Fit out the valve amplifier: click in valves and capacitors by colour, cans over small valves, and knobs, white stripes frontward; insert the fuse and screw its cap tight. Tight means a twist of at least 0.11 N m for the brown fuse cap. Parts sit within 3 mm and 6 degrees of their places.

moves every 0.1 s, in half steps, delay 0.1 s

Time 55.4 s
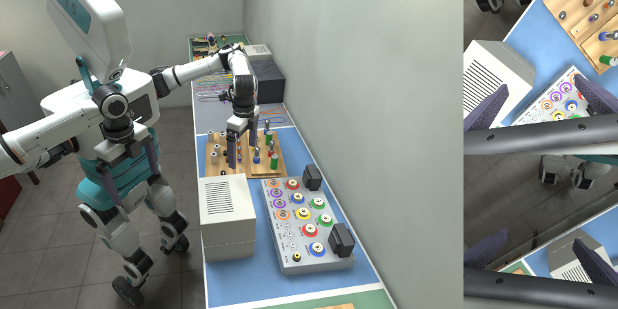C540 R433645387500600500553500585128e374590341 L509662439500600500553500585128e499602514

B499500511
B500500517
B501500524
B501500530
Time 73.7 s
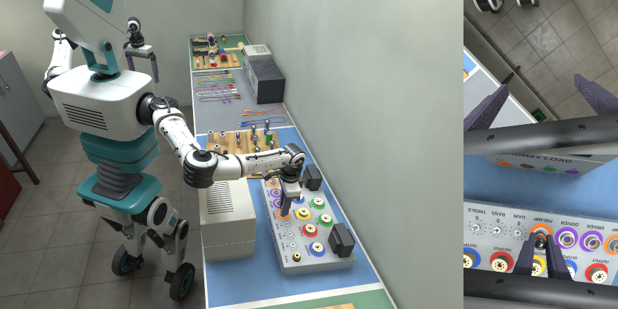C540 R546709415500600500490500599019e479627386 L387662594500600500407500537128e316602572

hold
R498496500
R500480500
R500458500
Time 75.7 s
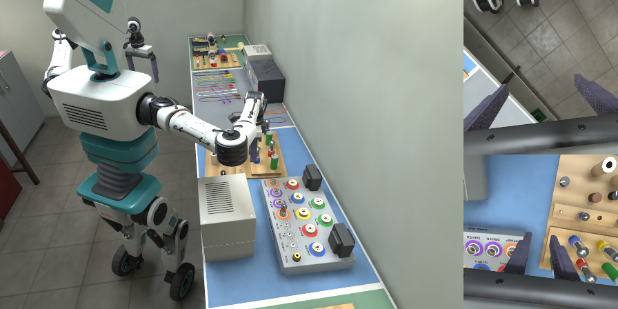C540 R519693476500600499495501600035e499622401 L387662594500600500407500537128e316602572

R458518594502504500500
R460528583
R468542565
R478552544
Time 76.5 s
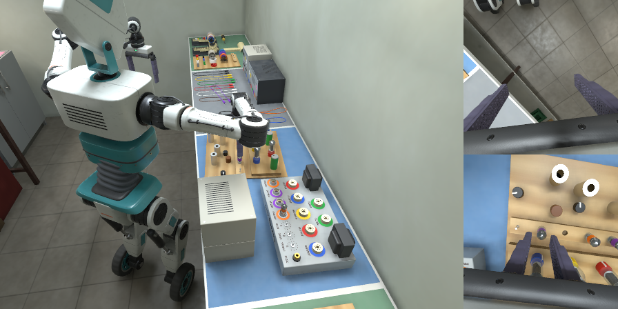C540 R508709499500600500497500600035e516626426 L387662594500600500407500537128e316602572

hold
hold
R500512502
R500528502
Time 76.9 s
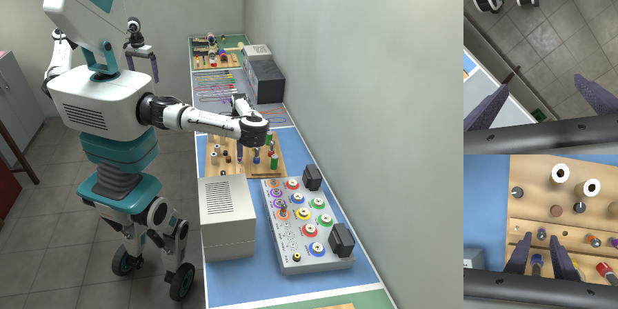C540 R508709500501600500497500600035e516626426 L387662594500600500407500537128e316602572

R500540502
R500542502
R498538500
R500530500
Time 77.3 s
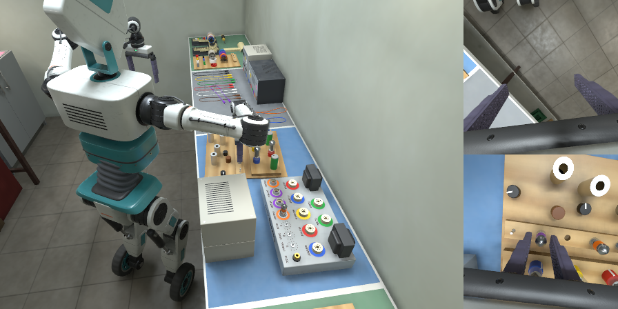C540 R508718500500600500497500600035e516628428 L387662594500600500407500537128e316602572

R500516498
R500504500
hold
R500500500500500502465
hold
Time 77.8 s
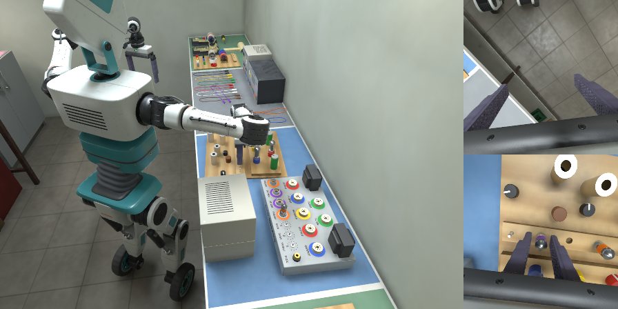C540 R508721500501600500497500600035e517628429 L387662594500600500407500537128e316602572

hold
hold
hold
hold
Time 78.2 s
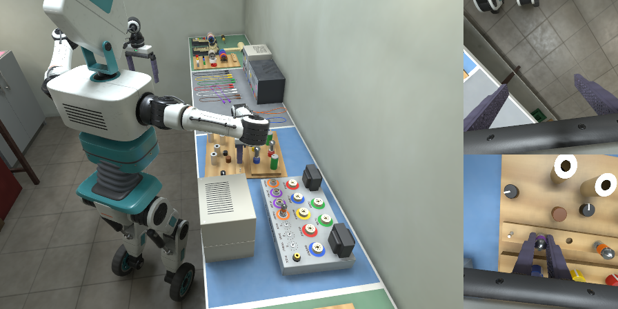C540 R508721500500600501497499600019e517628429 L387662594500600500407500537128e316602572

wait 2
R500480500
R501460498
R507446488
R512442474
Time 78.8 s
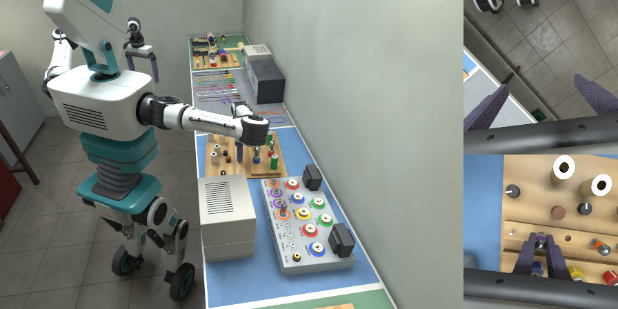C540 R508716500500600501497499600019e516627428 L387662594500600500407500537128e316602572

R524446453e476488442
R534454435498498500500
R541464421
R543472414498496499500
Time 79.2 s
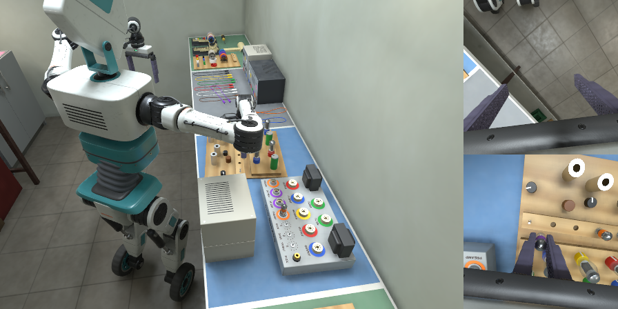C540 R513705490500600501497499600019e510624416 L387662594500600500407500537128e316602572

R546478409500496498500
R546480409e442490438
R546480409498498500500e446496447
R547480411498496500500
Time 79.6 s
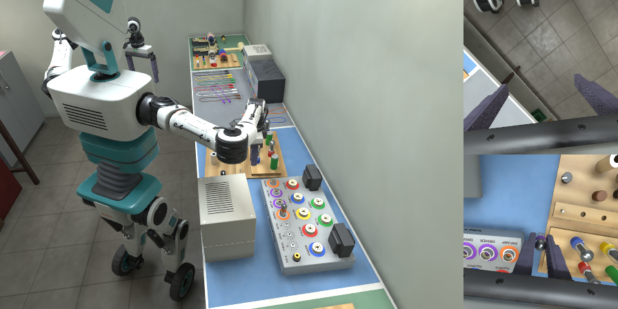C540 R523699471500600501495499600019e498621400 L387662594500600500407500537128e316602572

R547482411
R547482411500496498500
R547482411500496498500
R547484411498496500500e468500479
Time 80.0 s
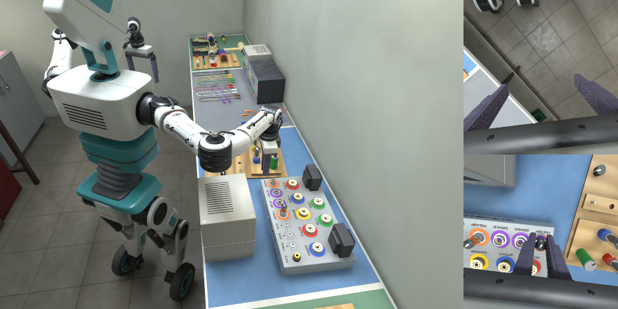C540 R533695451500600501492499600019e488619391 L387662594500600500407500537128e316602572

R542496418e481506488
R537508430498498499500
R527524448498498499500
R517536467
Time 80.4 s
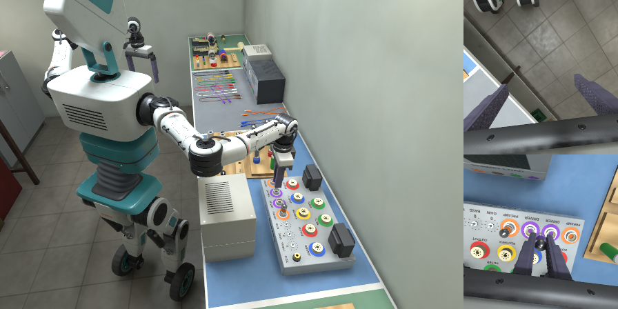C540 R542694434500600501490499599019e483619388 L387662594500600500407500537128e316602572

R507542486
R501540498
R500524502
hold
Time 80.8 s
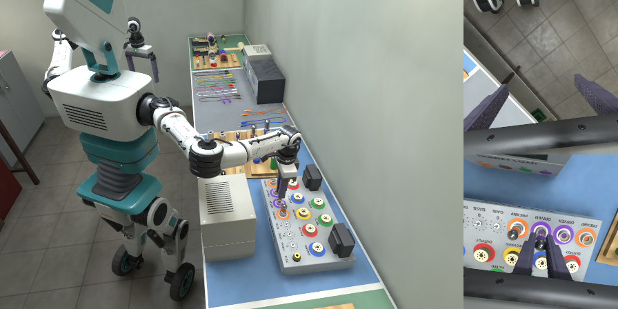C540 R544702429500600500489500599019e483621388 L387662594500600500407500537128e316602572

R500500500
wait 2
R500504500
R500510500
R500512500
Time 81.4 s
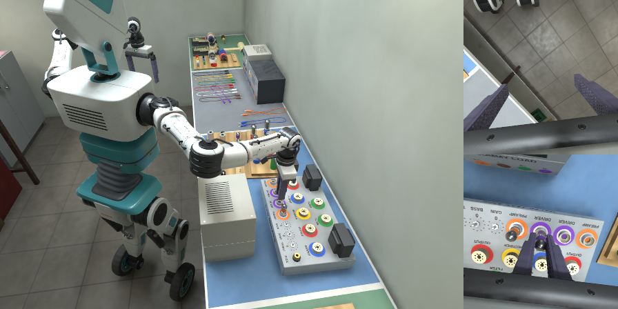C540 R544704429500600500489500599019e483621388 L387662594500600500407500537128e316602572

R500514500
R500514500
R500512500
R500508500
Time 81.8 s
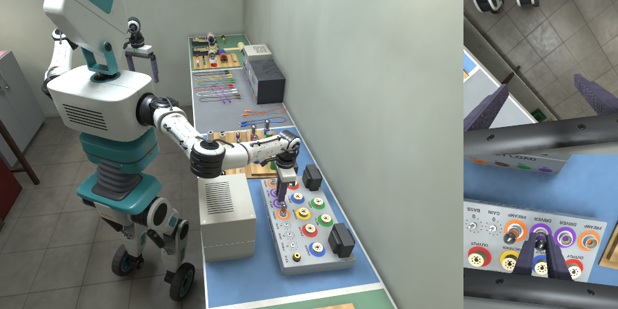C540 R544707429500600500489500599019e484621389 L387662594500600500407500537128e316602572

hold
hold
R500508500
R500514500
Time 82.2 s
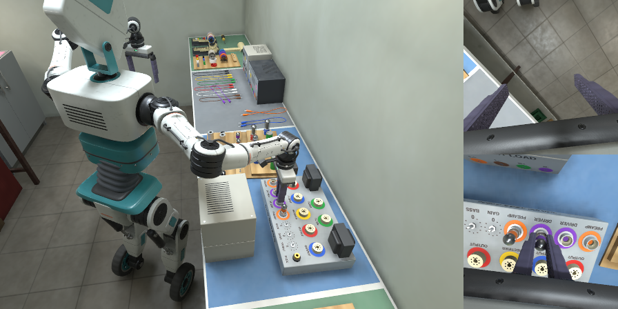C540 R544707429500600500489500599019e484621389 L387662594500600500407500537128e316602572

R500520500
R500522500
R500520500
hold
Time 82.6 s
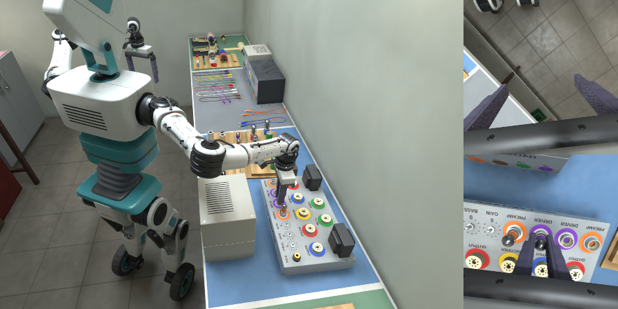C540 R544709429500600500489500599019e484622389 L387662594500600500407500537128e316602572

hold
R500506500e498508499
R500498500
R500496500
hold
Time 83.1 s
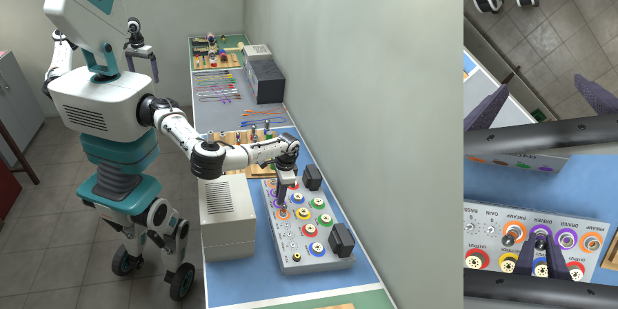C540 R544709429500600500489500599019e484622389 L387662594500600500407500537128e316603572

hold
hold
R500496500500500500510
R500496500500500500509
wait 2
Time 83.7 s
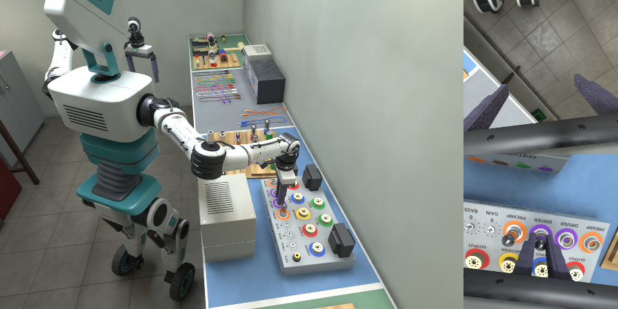C540 R544709429500600500489500599025e484622389 L387661594500600500407500537128e316602572

R500496500
R500478500
R498458500
R499440502
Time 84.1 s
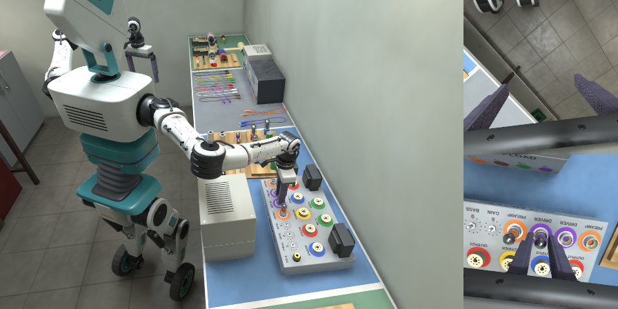C540 R545706429500600500489500599028e484622389 L387662594500600500407500537128e316602572

R498434509
R492444527
R483458549
R475476576e524502515
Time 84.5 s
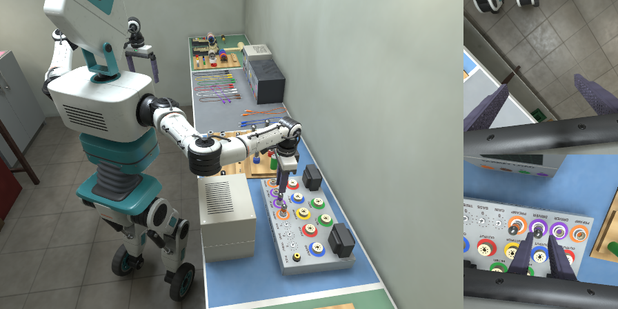C540 R544693432500600500489500599028e483618388 L387662594500600500407500537128e316602572

R471490593500502500503
R467500602
R465504607502504500504
R465506607
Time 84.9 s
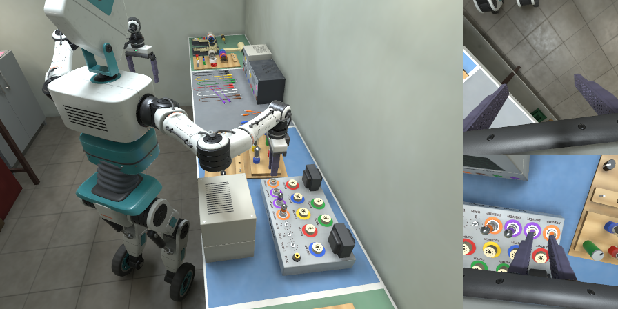C540 R537690451500600499490501600028e489618393 L387662594500600500407500537128e316603572

R465506607500502502506
R465506607500502502500
R465506607
R465506607502502500500
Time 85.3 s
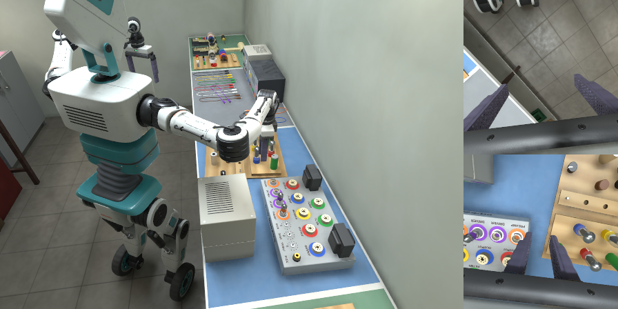C540 R531691471500600499492501600034e502620405 L387662594500600501407500537128e316603572

R465506607502504500500
R465506607
R465506607
R465506607500502502500
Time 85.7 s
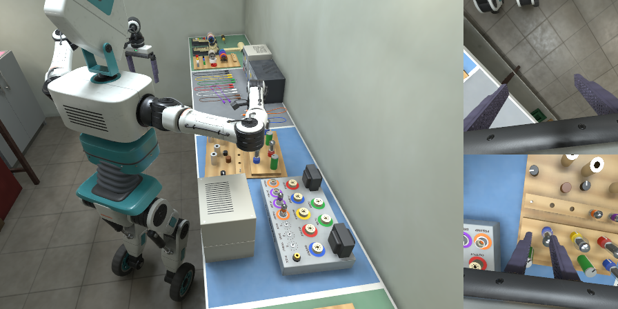C540 R522692498500600500494500600034e514625423 L387662594500600501407500537128e316603572

R467506606e531522606
R467506606502502500500
R465506607
R467518602502502500500
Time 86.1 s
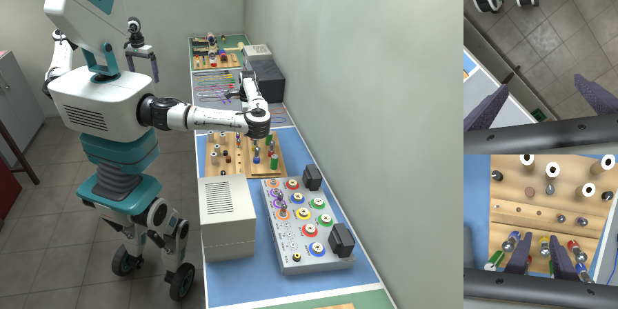C540 R514694521500600499496501600034e521631446 L387662594500600501407500537128e316602572

R469528596502504500500
R476542573
R483550551
R492552527
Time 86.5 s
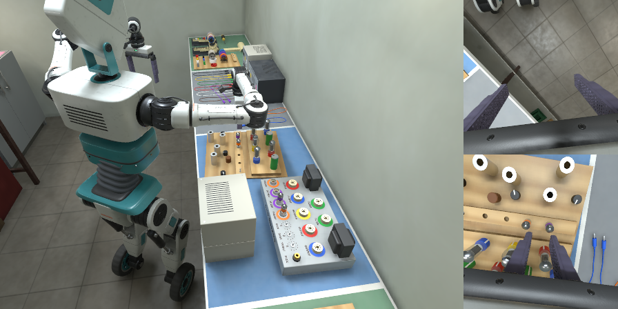C540 R508700541500600500498500600034e520636467 L387662594500600501407500537128e316602572

R498546509
R500528500
hold
hold
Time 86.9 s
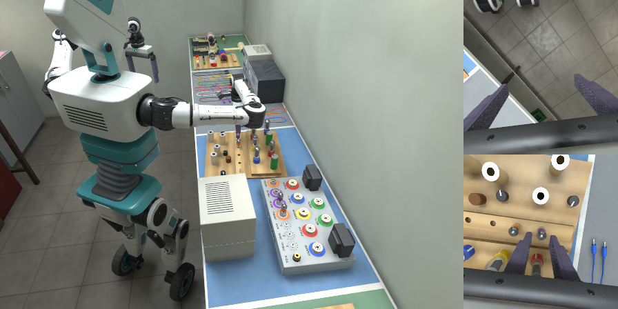C540 R507709544500600500498500600034e519639470 L387662594500600500407500537128e316602572

hold
R500512502
R500528502
R499540502
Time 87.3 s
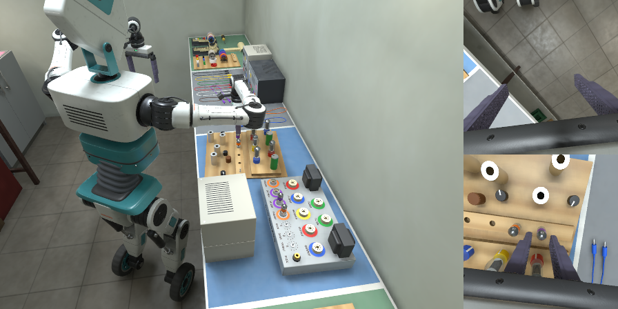C540 R507710545500600500498500600034e519640470 L387662594500600500407500537128e316602572

R500544502
R500540500
R500530498
R500516500
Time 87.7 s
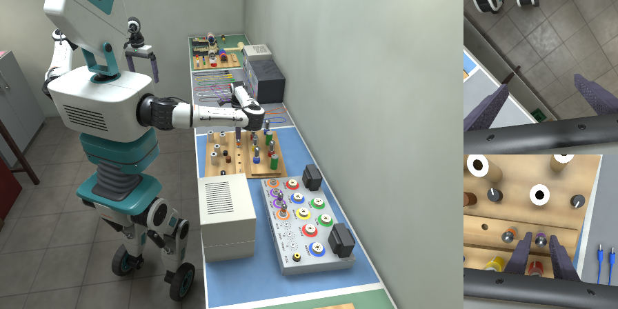C540 R507719545500600500498500600034e518643471 L387662594500600500407500537128e316602572

hold
hold
R500498500500500500466
hold
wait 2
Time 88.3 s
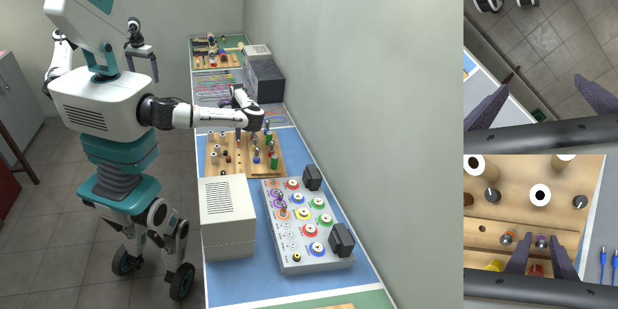C540 R507721545500600500498500600034e518644471 L387662594500600500407500537128e316602572

hold
hold
hold
hold
R500478500e502486501
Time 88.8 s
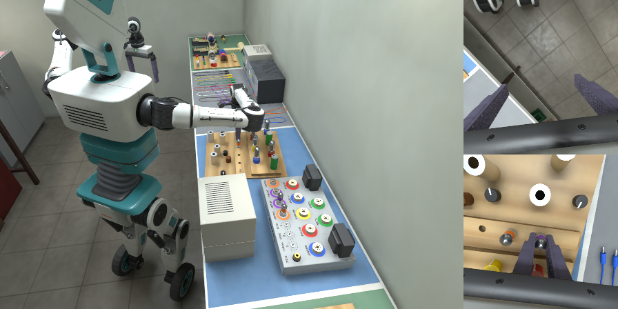C540 R507721545500600500498500600019e518644471 L387662594500600500407500537128e316602572

R502454500e505476497
R504436489
R507430476
R514434462
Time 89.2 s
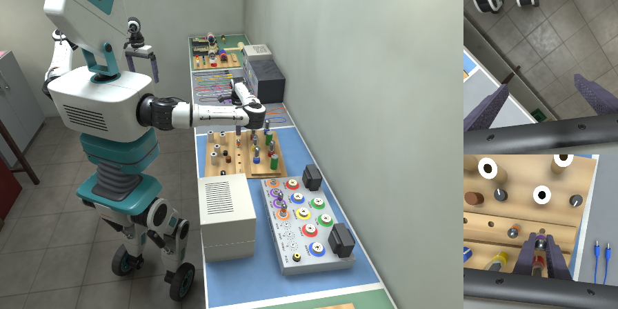C540 R507710543500600501498499600019e519640469 L387662594500600500407500537128e316603572

R520442446
R526452428498498500500
R531458415498496500500
R533468404
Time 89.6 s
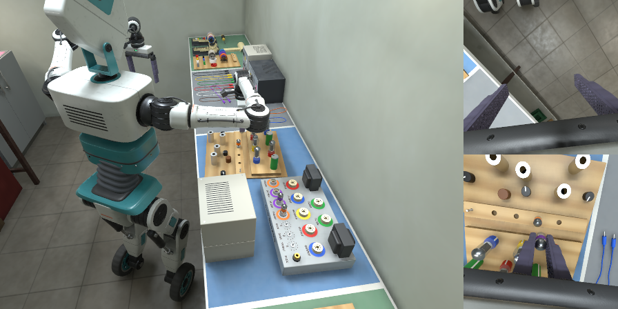C540 R512698530500600500497500600019e521634458 L387662594500600500407500537128e316602572

R534476400498498500500
R537484397498498500500
R537488395
R537490395500498500500
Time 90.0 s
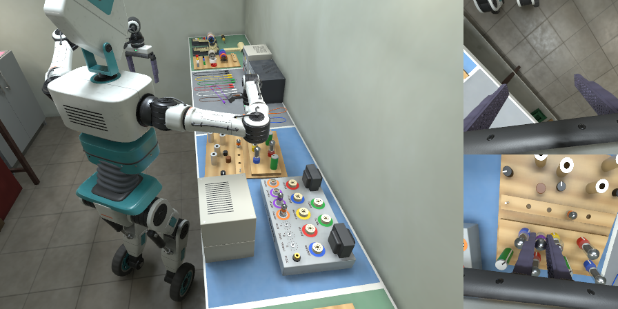C540 R520693508500600500495500600019e519629436 L387662594500600500407500537128e316603572

R537492395500496500500
R537494395e453480414
R537494395498498500500
R537492395498498500500
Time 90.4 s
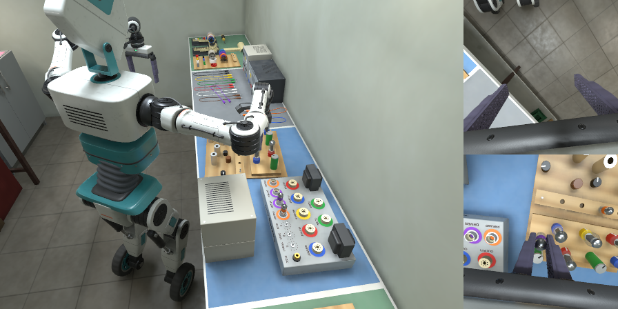C540 R528691485500600501493499600019e509623414 L387662594500600500407500537128e316603572

R539492394498498500500
R539494394498498499500
R537498395500496498500e447494451
R536506401
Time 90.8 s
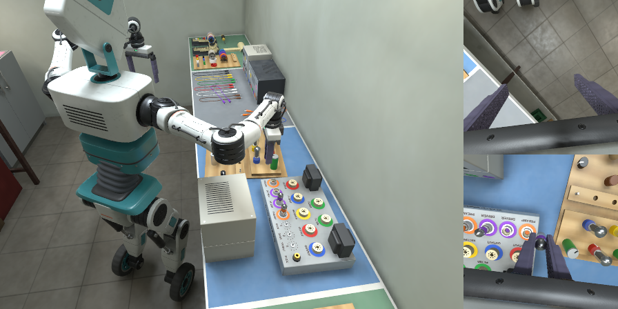C540 R536690462500600500491500600019e497619400 L387662594500600500407500537128e316603572

R532518410498498500500
R525536432
R517548457
R507552478
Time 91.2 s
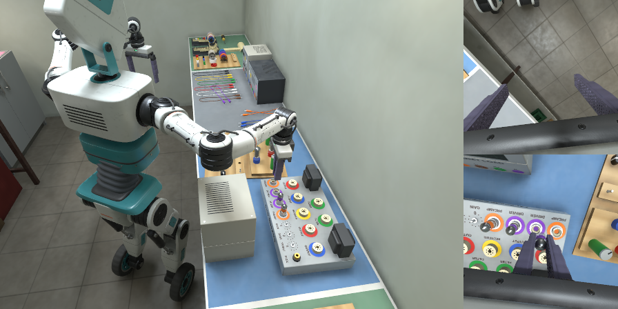C540 R543696445499600500490500599019e489619393 L387662594500600500407500537128e316602572

R503546493
R500526500
R500508500
hold
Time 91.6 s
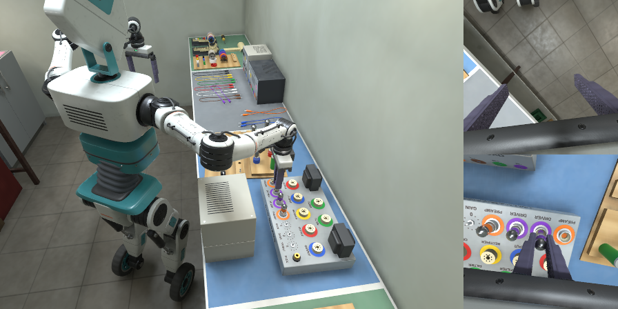C540 R543703443500600500490500599019e490619393 L387662594500600500407500537128e316602572

hold
R499504502
R499510502
R500514500
R500514500
